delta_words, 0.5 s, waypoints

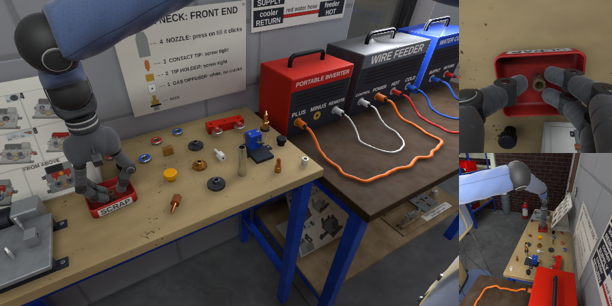R -308 461 476, 0 100 1, -89 0 -46, 19, tips 0 -21 177, 15 20 178, -15 20 178. Base. Camera 1320, -2 60 80, 100 3 0

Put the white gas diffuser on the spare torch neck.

R right 26 up 59 away 2 open 5t500496500i500503500m500504500 B500500500
